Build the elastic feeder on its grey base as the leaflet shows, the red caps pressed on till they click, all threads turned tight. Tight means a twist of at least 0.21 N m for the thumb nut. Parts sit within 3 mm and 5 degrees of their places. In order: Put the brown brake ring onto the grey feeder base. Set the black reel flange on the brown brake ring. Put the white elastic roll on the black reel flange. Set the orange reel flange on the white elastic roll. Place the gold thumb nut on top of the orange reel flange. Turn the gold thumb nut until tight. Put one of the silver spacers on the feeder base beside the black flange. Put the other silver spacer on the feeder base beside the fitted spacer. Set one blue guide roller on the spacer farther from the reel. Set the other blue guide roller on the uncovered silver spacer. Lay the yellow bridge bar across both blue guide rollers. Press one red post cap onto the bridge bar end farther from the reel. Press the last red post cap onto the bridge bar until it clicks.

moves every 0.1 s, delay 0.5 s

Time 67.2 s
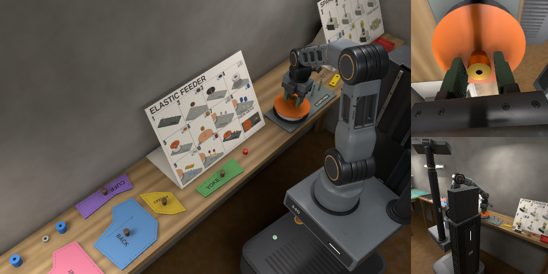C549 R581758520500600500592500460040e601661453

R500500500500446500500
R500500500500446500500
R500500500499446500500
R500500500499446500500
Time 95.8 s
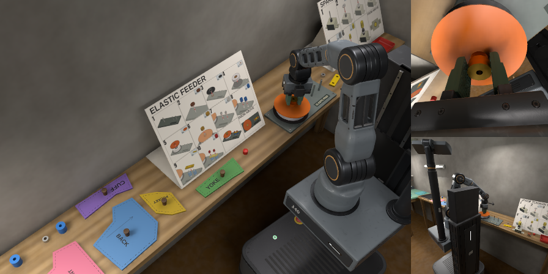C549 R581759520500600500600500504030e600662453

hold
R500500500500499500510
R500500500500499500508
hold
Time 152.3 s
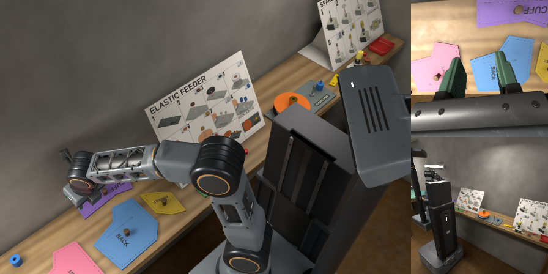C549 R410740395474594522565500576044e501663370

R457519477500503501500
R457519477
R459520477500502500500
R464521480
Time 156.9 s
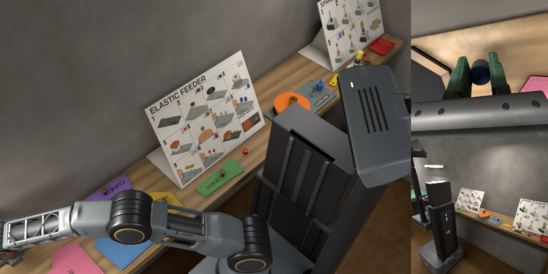C549 R370762371475594524570500571027e464691362

R550485504500495499500
R550485504500495499500
R549486505500496499500
R546487504500496499500
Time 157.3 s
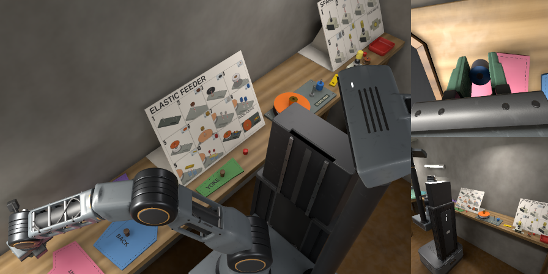C549 R391754373473594523566501576027e482673364

R538491503500497499500
R529498503500498499500
R517506502
R507510501
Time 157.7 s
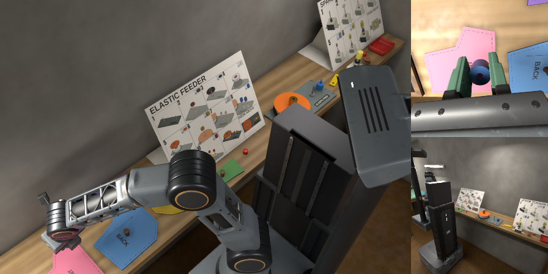C549 R411749375472594521560500580027e502662365

R502508501
hold
R500500500500499500500
hold
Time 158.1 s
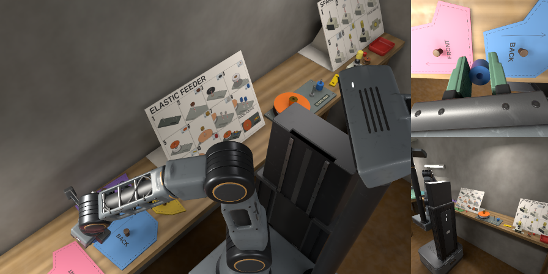C549 R427747376472594520557500582027e514659365

hold
R500500499
B497500498
B491500497
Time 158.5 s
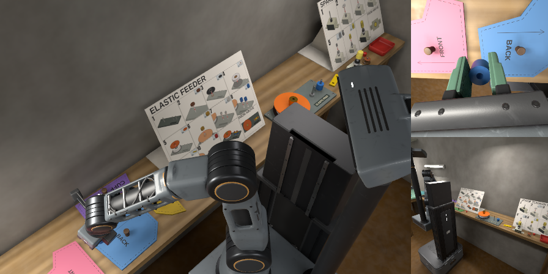C549 R427749376472594520557500582027e514659365

B483500495
B477500492
B470500489
B464501488
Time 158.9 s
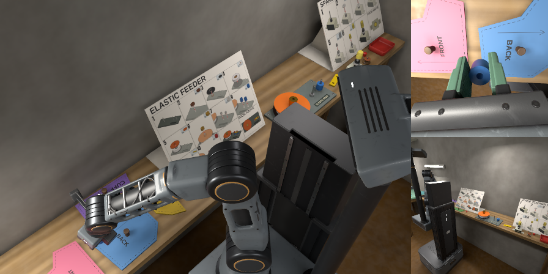C549 R427749376472594520556500583027e514659366

B458501487
B453501487
B448501486
B443501484
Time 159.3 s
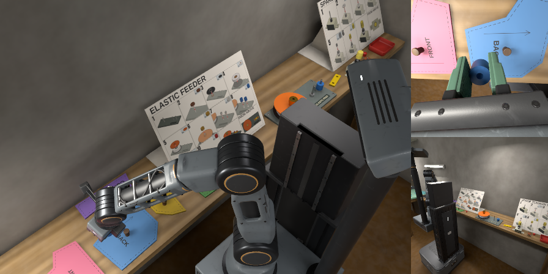C549 R436749387472594520558500581027e521659373

B439501483
B436501482
B433501481
B431501481
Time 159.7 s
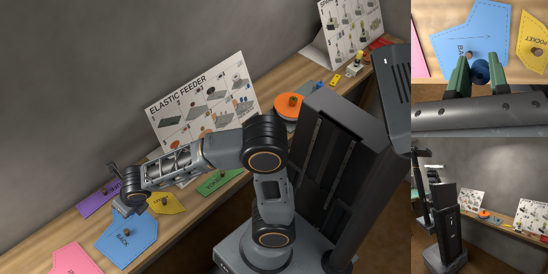C549 R453749406473594521562500578027e536659387

B430501480
R500500501 B429502479
B428502479
B429501481
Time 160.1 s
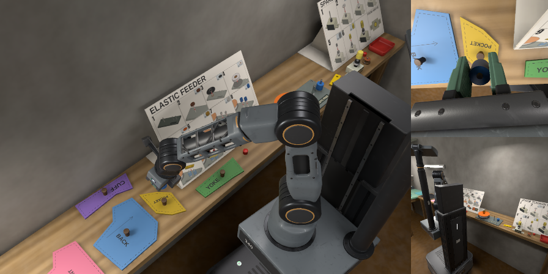C549 R473749428474594523566500575027e557659407

R500499499 B430501483
B432501481
R500500500 B434501481
B437501482
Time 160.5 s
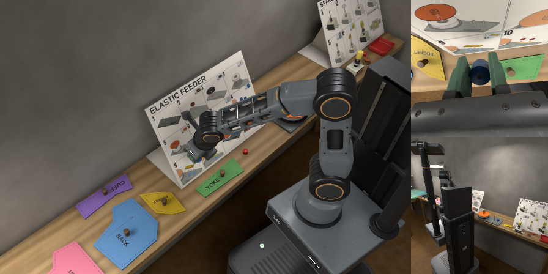C549 R499749453476594524571500571027e583659427

B441501483
B445501484
B450501486
B455501488
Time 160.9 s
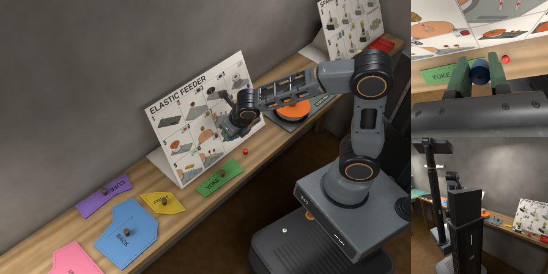C549 R527749475477594526574500567027e608659444

B461501490
B467501492
B473501494
B480500496
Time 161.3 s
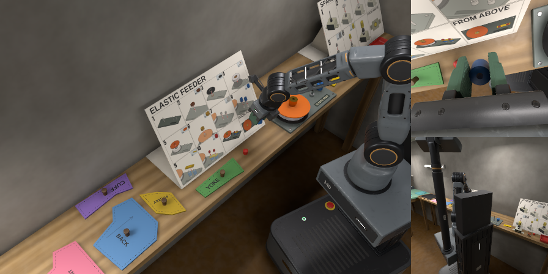C549 R550749493478594527578500563027e629659457

B486500497
hold
hold
hold
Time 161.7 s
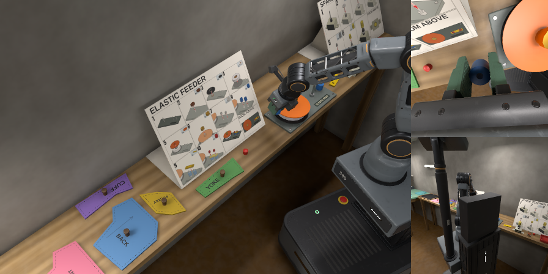C549 R564749503479594527579500561027e643659465

hold
hold
hold
R504499505
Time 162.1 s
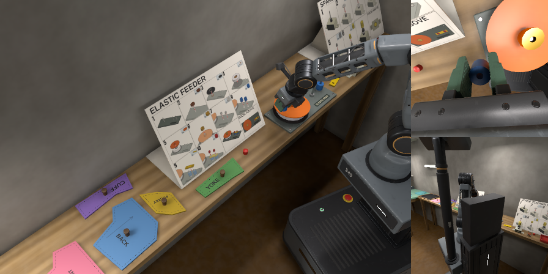C549 R567749504479594527580500560027e646659466

R509498510500499500500
R517497518500498500500
R524497526500497500500
R530497533500497500500
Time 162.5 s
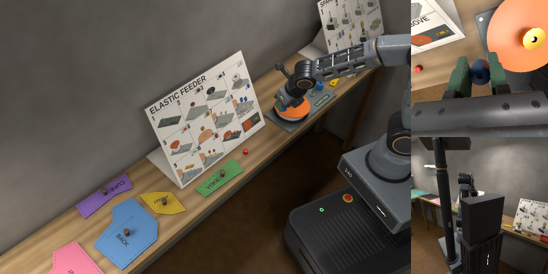C549 R568749505479594527580500560027e646659466

R534498538500497500500
R536499539500496500500
R536500539501496500500
R535500539501497499500
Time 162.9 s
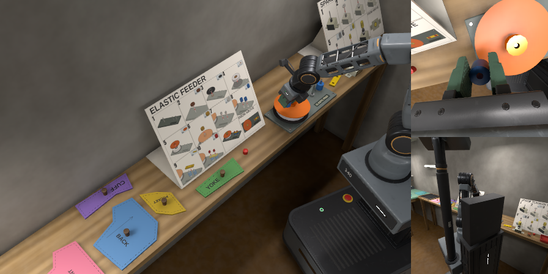C549 R575748512479594527578500563027e650658466

R534501538501497499500
R529505533500497500500
R523509525
R514512515
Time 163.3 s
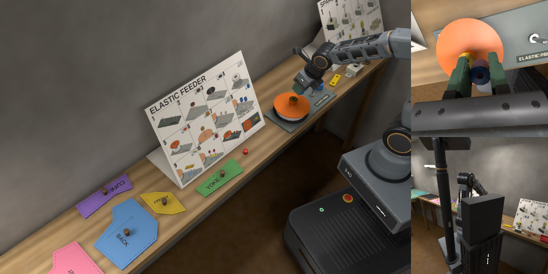C549 R592748531476594525574500567027e654658467

R506513507501499499500
R501509502
R500503500500500500500
hold
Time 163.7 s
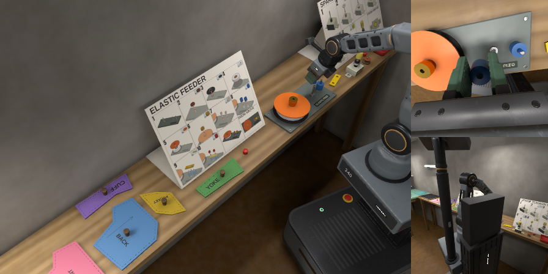C549 R602750544476594524572501570027e654659471

hold
R501504501
R501507501
R501508501
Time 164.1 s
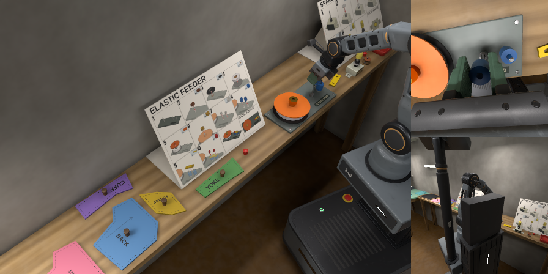C549 R604753545476594525571500570027e652659474

R500507500
R500506500
R500505500
R500506500
